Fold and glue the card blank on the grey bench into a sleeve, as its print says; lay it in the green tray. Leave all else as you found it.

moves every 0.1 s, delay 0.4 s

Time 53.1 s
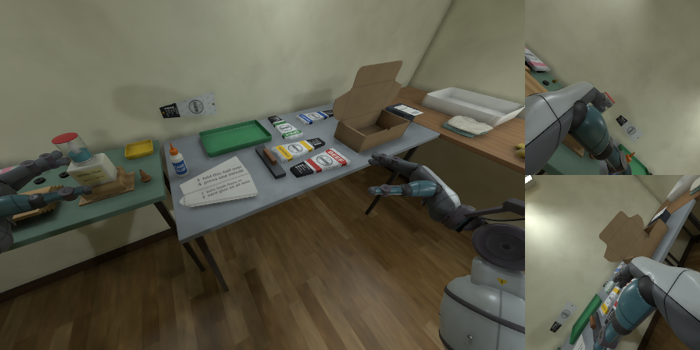C543 R577581340412512546546498589119t521486652i530630654m506630655e587650205 L386569328561507579577516438119t521513652i530370654m506370654e391638177

hold
R500498500e507496496 L500498500
R500492500e520486489 L500492500e499493500
R500485499e529475484 L500485499e498486500
R501479499e531468484 L501478499e498481500
R500474500e530466488 L500474500e497479502
R500471500501500500500e528465491 L500471501e496478504
R500474500e520469493 L500475501500500500500e498479503
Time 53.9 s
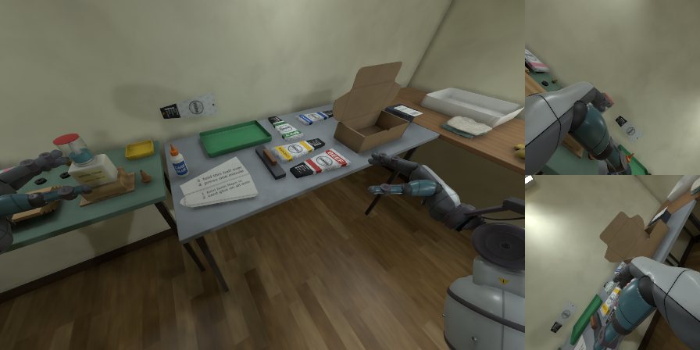C543 R577580340412512546546498589119t521486652i530630654m506630655e593647202 L386569328562507579577516438119t521513652i530370654m506370654e390638178

R500478500e514472494 L500478500e500480501
R500479500e512473495 L500479500e501481500
R500477500e514472496 L500477500e500480502
R500479500e512473496 L500478500e500480501
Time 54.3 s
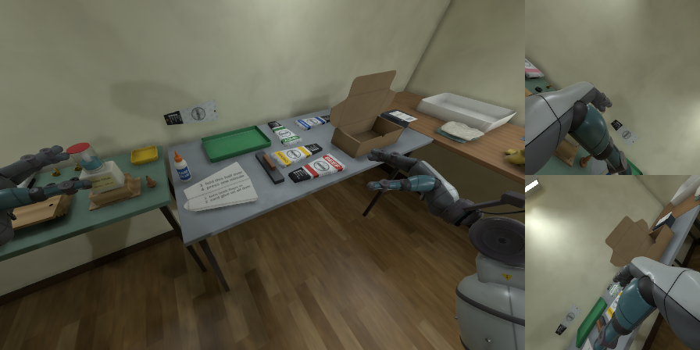C543 R577579343412511546545497589119t521486652i530630654m506630655e604642201 L385567331562507579577516438119t521513652i530370654m506370654e389639182

R501479500e512473496 L500478500e500480501
R501479500e511473496 L500479500e501480500
R500477500e512471497 L500478500e500480501
R500478500e512471496 L499478500e501480501
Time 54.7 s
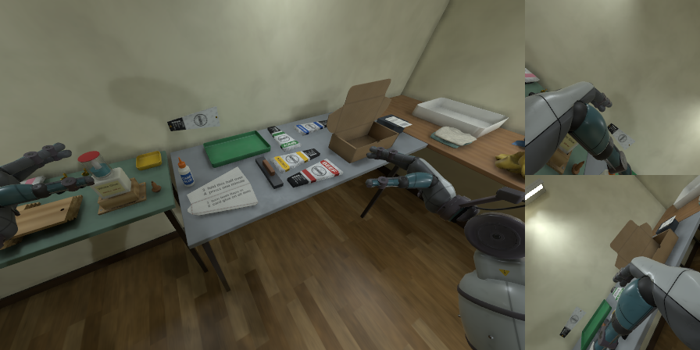C543 R576579345412511545545497589119t521486652i530630654m506630655e609640201 L385567333562506579577516438119t521513652i530370654m506370654e388640185

R500479500e513470495 L499478500e501479501
R500483500e512469493 L500483500e502479498
R500489500499500500500e511472492 L501489500e503482495
Re511481492 L500497500e503490496
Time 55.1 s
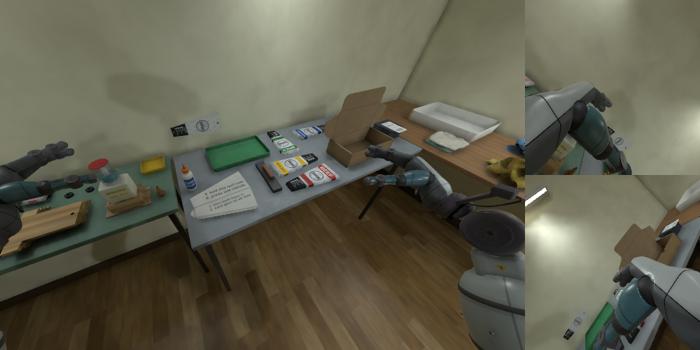C543 R576579347412511546545497589119t521486652i530630654m506630655e614638202 L385567335562506579577516438119t521513652i530370654m506370654e388641188

Le501497498
hold
hold
hold
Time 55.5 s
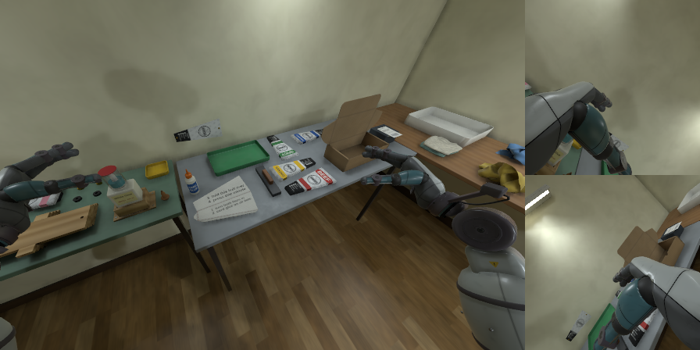C543 R576582349412512545545498589119t521486652i530630654m506630655e618635201 L385571338562507579577516438119t521513652i530370654m506370654e389642189

R498502501500499505500t500501500i500499500m500499500 L504504501499500504500t500499500i500501500m500501500
R494505502499498512500t500504501i500496501m500495500 L508510503498500508500t500496501i500504501m500505500
R488510504497496522500t500508501i500493501m500492500 L513516506497500512500t500492501i500507501m500508500
R483514506496494530500t500510501i500491501m500490500 L516521507497501516500t500490501i500509501m500510500
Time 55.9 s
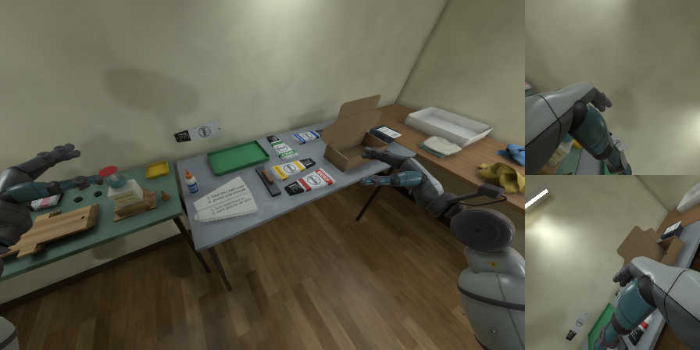C543 R576582349412512545545498589119t521486652i530630654m506630655e619635200 L385571338562507579577516438119t521513652i530370654m506370654e389642188

R479518508495492536500t500511500i500490500m500489500 L521527509496501521500t500489500i500510500m500511500
R476519508493490540500t500510500i500490500m500489500 L524532510495501524500t500490500i500510500m500511500
R474518507491489542500t500510500i500490500m500489500 L526535512495500526500t500490500i500510500m500511500
R473518507490488542500t500510500i500490500m500489500 L528537512494501528500t500490500i500510500m500511500
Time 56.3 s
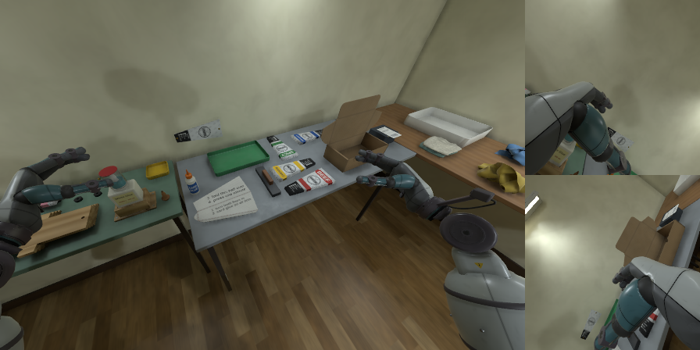C543 R572585351409488540539512591107t522495653i530621655m506622654e610640201 L389577339560519578573526437106t522505653i530379655m506378654e387640187

R471516507489488541500t500511500i500490500m500489500e449518503 L529537512494501528500t500489500i500511500m500511500
R471515506488487540500t500511500i500490500m500489500e475507499 L529537512494501528500t500489500i500510500m500511500
R471513506487487540500t500510500i500489500m500490500e489502497 L529537512494501527500t500490500i500510500m500510500
R472513505485487539500t500509500i500490500m500495500e494501497 L530537512494501527500t500491500i500510500m500511500
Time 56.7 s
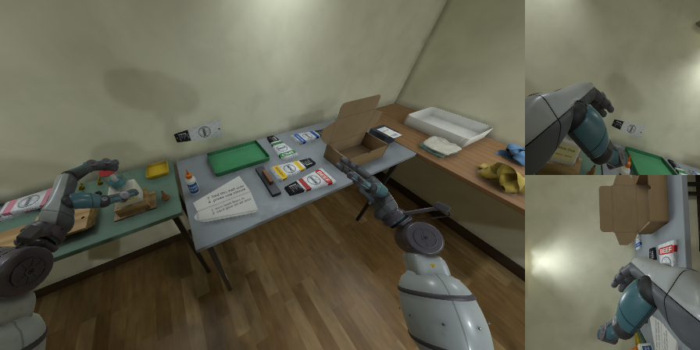C543 R562590353425442531509537592080t522507653i530608655m506608654e588651203 L400593344549544575559547434080t522493653i530392655m506392654e386639186

R471512505484486539500t500502500i500495500m500495500e496501498 L530540512494501527500t500491500i500511500m500511500
R471510504484485538500t500502500i500497500m500496500e494501498 L530541512494501527500t500491500i500511500m500511500
R471508504483485538500t500503500e486502498 L529544512495501525500t500491500i500511500m500511500
R472507504482485537500t500505499i500495499e481504497 L527547511495500521500t500490500i500507500m500505500
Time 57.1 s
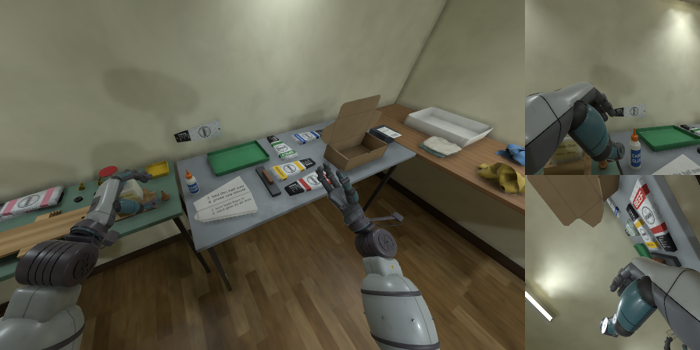C543 R552595356463414534467546583055t522520653i530595655m506596655e578653203 L411610348527565570537561429054t522480653i530405655m506406655e388641190

R472505503482485537500t499500500i500499500e484503498 L521542508496500516500t500490500i500507500m500505500
R473504503482485536500t500501500i500499500m500499500e488502499 L516532506498501511500t500498499i500505499m500502499
R473503503481485536500i500502500m499500500 L508517503499501506500t501488497i500512497m500508498
R473502503480485535500t500501500m500501500 L503507501t500499500i500501500m500502500
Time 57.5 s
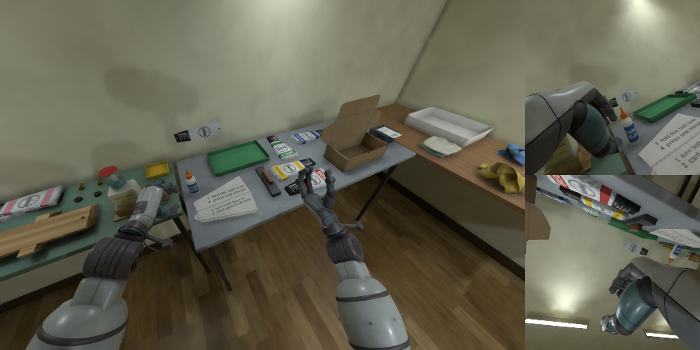C543 R542599359503414551429534562047t522524653i530591655m506592654e572655201 L422629352503575566513565425030t522469653i530418655m506419655e396646194

R474501503479485535500m500501500 Lt500497499i500502499
R476502503479485534500 Lt500489497i500506498m500503499
R477502504478486534500 Lt499501501i500497501m500499501
R477502505477487533500 Lt500499500i500499500m500501499
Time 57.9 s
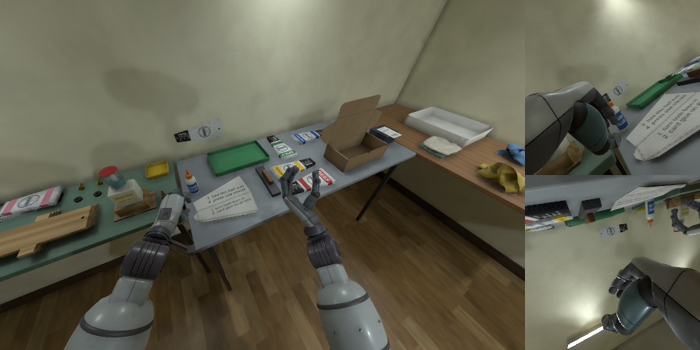C543 R532601362530440574408503539047t521524653i530591655m505592654e566656201 L426637354495576564505564424012t522459652i530427653m506424653e401649194

R477502505477487532500 Lt499507502i500493502m500497501
R478503506476488531500 Lt500504501
R479503507475489531500 Li500497501
R479504507474490530500
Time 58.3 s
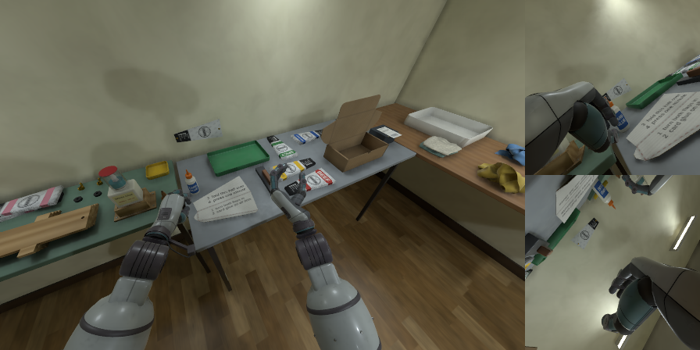C543 R522604364533482593410466526047t521524653i530592654m506592654e563656204 L426637354495577564506564424012t522458652i530426654m506424654e401648194

R479507507473490529500e487503526
R479509508472491528500e505501535
R480511509471493527500e522499543
R481513510471494526500e531496548
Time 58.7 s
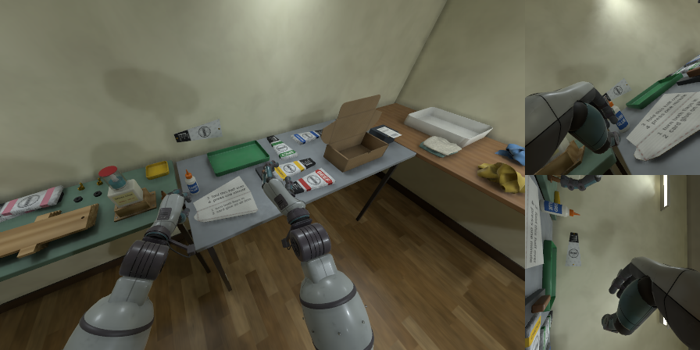C543 R513608367516527595427438530047t521524653i530592654m506592654e557658212 L426637354495577564506564424018t521461653i530423655m506422654e401648194

R481516511470495524500e533493549
R480518511469495523500e533490550
R479520511468497521500e528487549
R480524511467498520500e513490543
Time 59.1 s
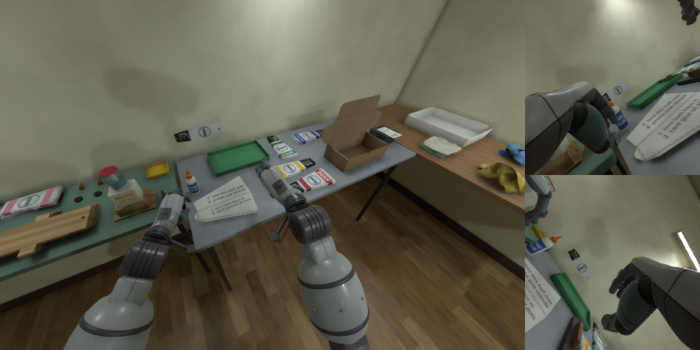C543 R503614370489563577450429550047t521524653i530592654m506592654e562657227 L426637354495577564506564424018t521461653i530423655m506422654e401648194

R479525512467499518500e506489541
R478528511467499516500e495492536
R480527511469500513500e491491532
R482527509472501510500e497491529
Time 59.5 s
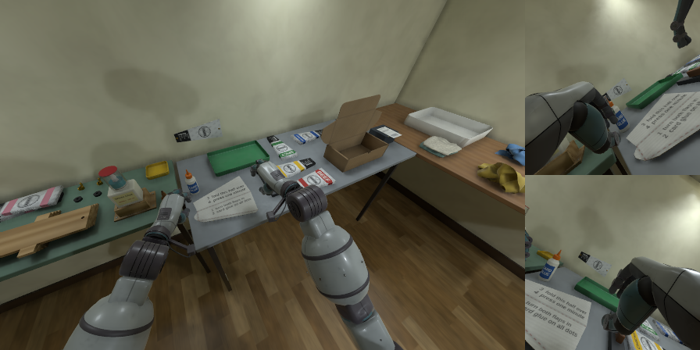C543 R494623373463582543468445577047t521524653i530592654m506592654e572653246 L426637354495577564506564424018t521461653i530423655m506422654e401648194

R487519507479501506500e500491523
R492514504486501504500e497496514
R496506502493501502500e495499505
hold
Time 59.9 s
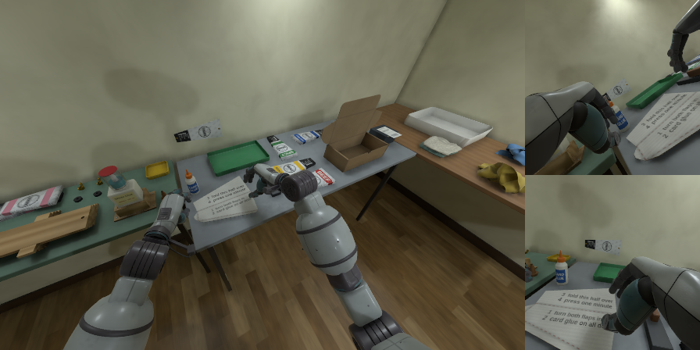C543 R485635376446584506476478595047t521524653i530592654m506592654e571650260 L426637354495577564506564424018t521461653i530423655m506422654e401648194

L500499500
hold
R500501500
R501509499
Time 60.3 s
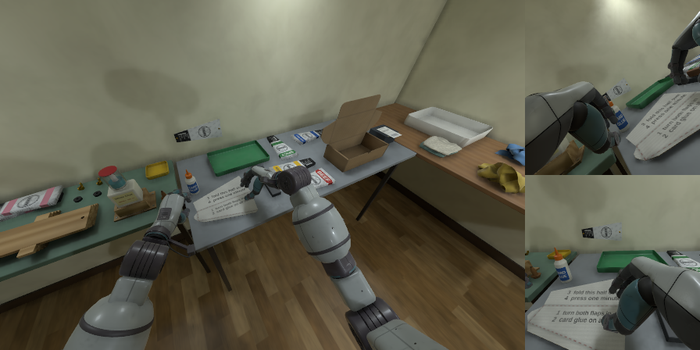C543 R482638377442582495478490597047t521524653i530592654m506592654e570648264 L426637354495577564506564424018t521461653i530423655m506422654e401648194

R501518499
R502522498
R502520498501500500500
R501515499
R500511500
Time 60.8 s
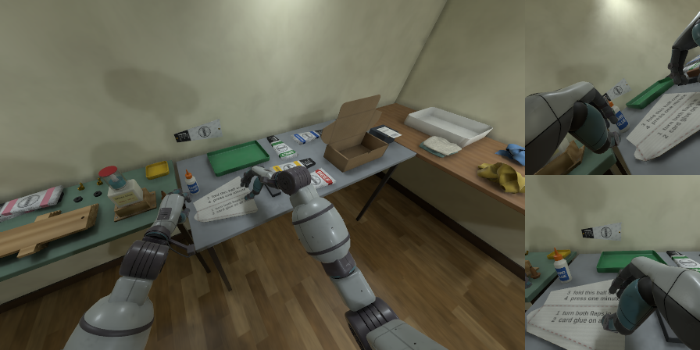C543 R483641377443582496478490597047t521524653i530592654m506592654e570649262 L426637354495577564506564424018t521461653i530423655m506422654e401648194

R500510500
R500511500
R500511500499501499500
hold
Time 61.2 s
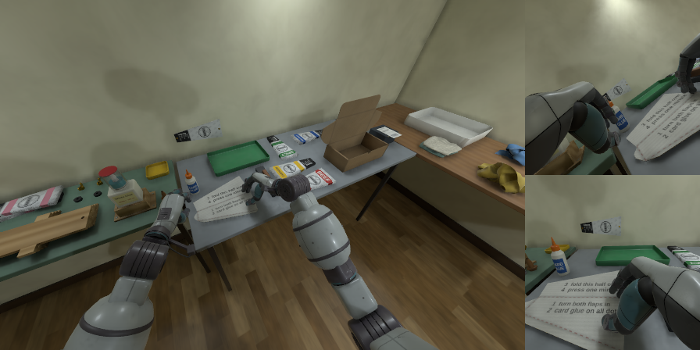C543 R483648376443582496478489597047t521524653i530592654m506592654e571650259 L426637354495577564506564424018t521461653i530423655m506422654e401648194

Rt498499500m498499501
hold
L500502501
Rt497499500 L500508501
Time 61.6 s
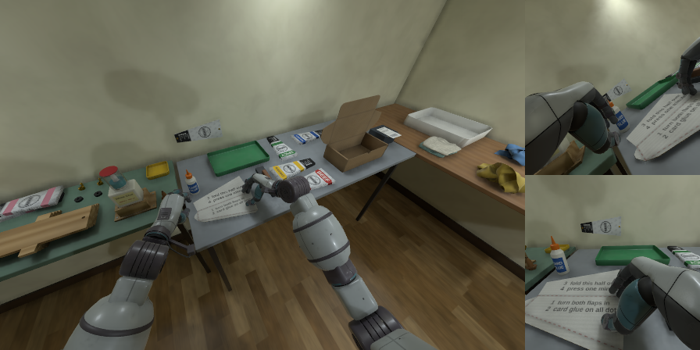C543 R483649377443582497478488597047t523525653i530592654m507593654e571650259 L426637354495577564506564424018t521461653i530423655m506422654e401649195

Rt497499501m498499501 L499515501
Rt496499501 L499519501500501500500
L499520501
Rt496498500m498499501 L499520501
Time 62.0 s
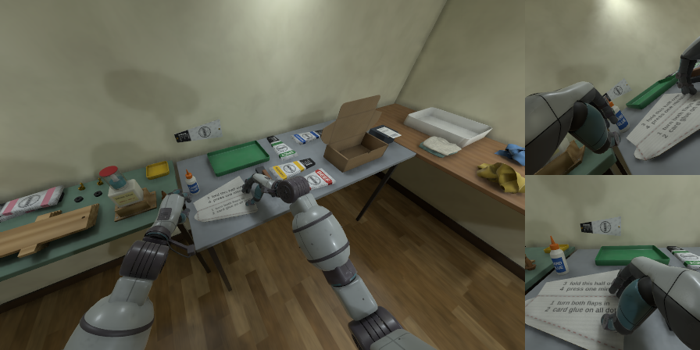C543 R483649377443582498478488597047t523525653i530592654m507592654e571650259 L426638354495577564506564424018t521461653i530422655m506422654e401649194

L500518501500501499500
Rt496498500m498499501 L504511503
L508505504
Rt495498500m498500501 L508499504
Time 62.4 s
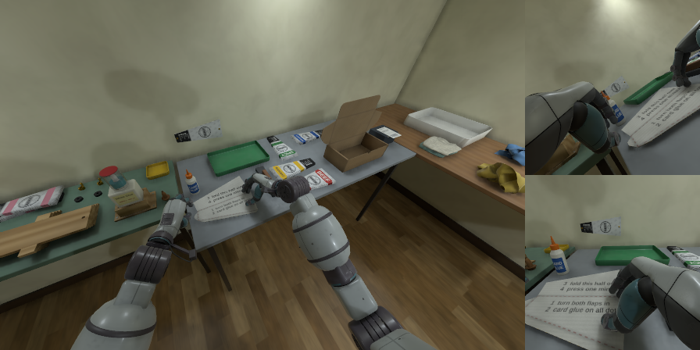C543 R483648377443582497478488597046t522525654i530592654m506592654e571650259 L425646354496576564505564424018t521461653i530422655m506422654e403649191

L506497503
Rm498500501 L506496504
L507497504
L508498504
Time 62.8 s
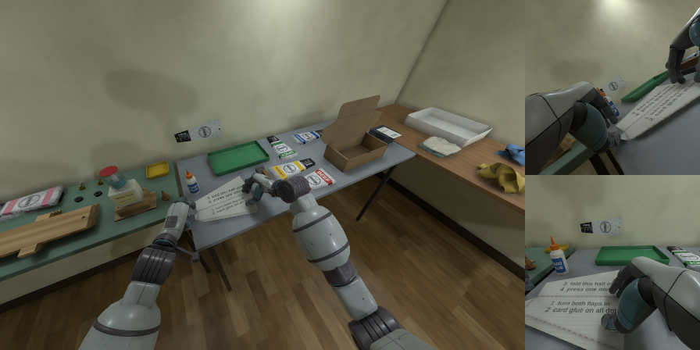C543 R483648377443582498478488597047t522525654i530592654m506592654e571650259 L428649354497576564505565424018t521461653i530423655m506422654e405649191

L507500504t502501501
Rt495497499 L506503504t502501501
L505505504
L503507502
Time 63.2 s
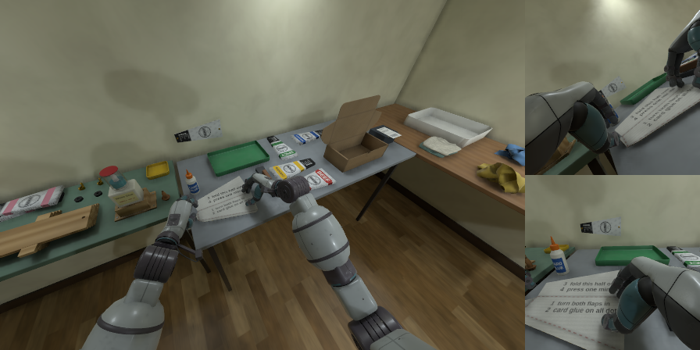C543 R483648377443582498478488597047t522525654i530592654m506592654e571650259 L430647355497576564505564424018t520461653i530422655m506422654e407650193

L500509501t501501500
Rt495498500 L499510501
L498510501
L498509502t500505501
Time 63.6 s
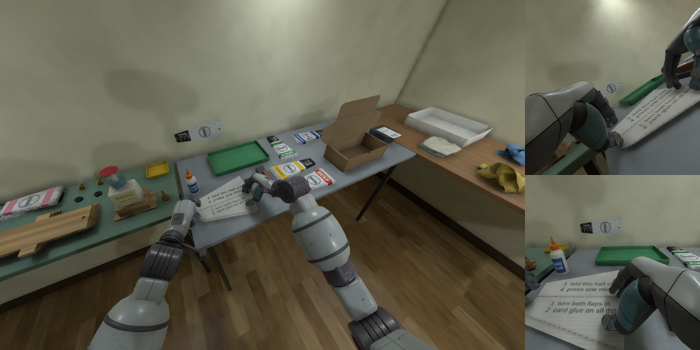C543 R483648377443582498479487597047t522524653i530592654m506591654e571650259 L432648356497576564505564424018t522461654i530422655m506422654e409651194

Rm499500501
Lt499509502
L499506504t498511503
Rt494498501 L498506508t498512503
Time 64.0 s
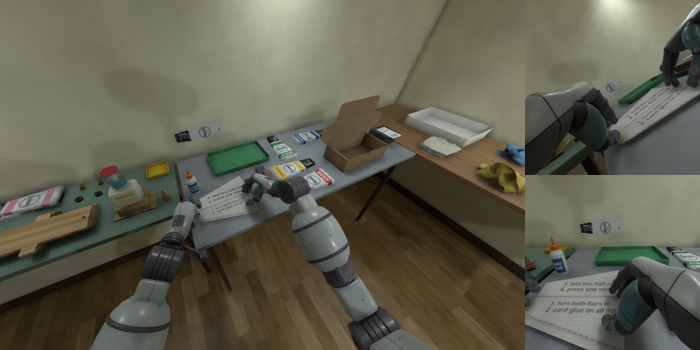C543 R483648377443582498479487597047t522524653i530592654m505592654e571650259 L432650356497576565505565424013t523456652i530422655m506422654e410651193

L496506512t498513503
Rt494497501 L495507515t497513503
L495507514t497514503
Rt494496500 L497507507t496515503
L499508498
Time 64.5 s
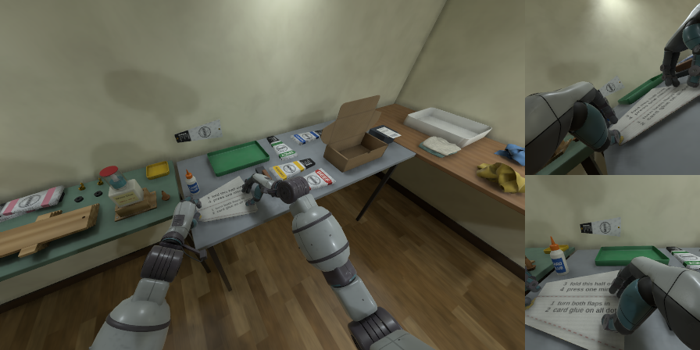C543 R483648377443582498479487597046t522525653i530592654m506592655e571650259 L432650357497576565505565424014t523457652i530422655m506422654e409651195

L501508493t496515502
Rt494496499 L503507491t495517502
L503506490t496520502
L503506490t496521503
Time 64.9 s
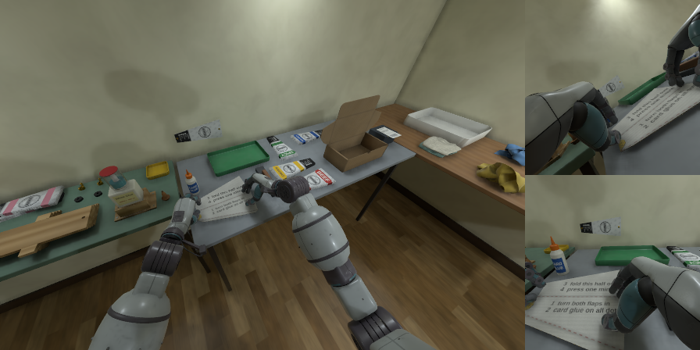C543 R483648377443582497479488597046t522525654i530592654m506592655e571650259 L431650359497576565505565424014t523457653i530422655m506422654e409652196

L503507490t497522503e501498489
L503507491t498522503
Rm499501501 L502507494t499523504
Lt499524504
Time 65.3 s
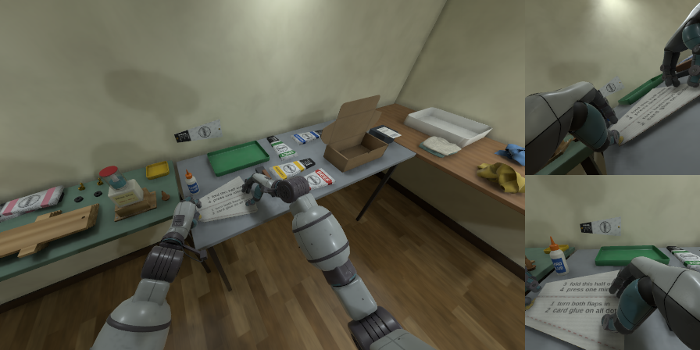C543 R483648377443582498479488597047t522524653i530592654m506592654e571650259 L432650355497576565505565424014t520457652i530422655m506422654e410651192

Lt500524504
Lt500524503
L500508501t501525503
L500501501t501525503
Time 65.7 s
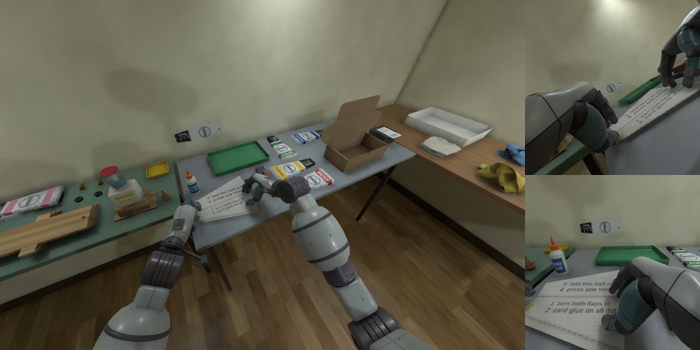C543 R483648377443582498479488597047t522524653i530592654m506592654e571650259 L433649353497576565505565425015t519458652i530422655m506422654e411651189

L503494500t502525503
Rt493496500 L516489497t502523503
L532489495t501516502
L547492497t501506501
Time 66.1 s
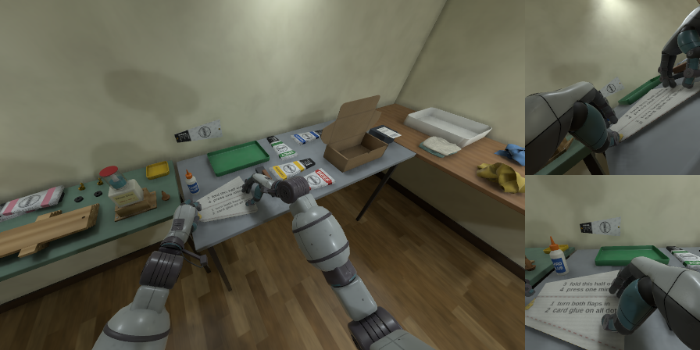C543 R483648377443582498479488597047t522524653i530592654m506592654e571650259 L433649352497576565505565424018t520462653i530422655m506422654e410651189

L555495500t500489499e538510509
L558500503t500482498e522507514
L555503505t500483498e506504519
L546503505t500490498e496502521
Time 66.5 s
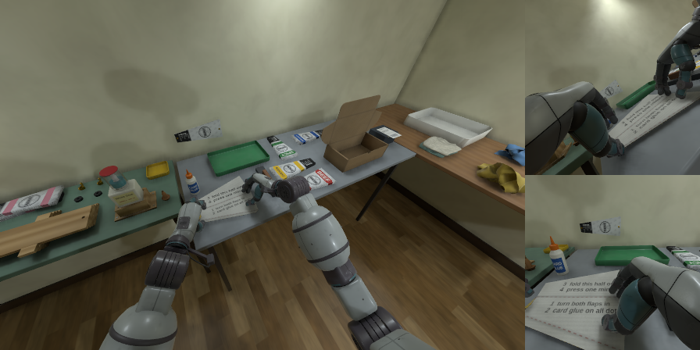C543 R483648377443582498479488597047t521524653i530592654m506592654e571650259 L445644350497576564505565424039t521482656i530422655m506422654e419653190

Rt493496501m498501502 L536503504e491500520
L520502502e491499513
Le494499506
Rm499502501 L501502501
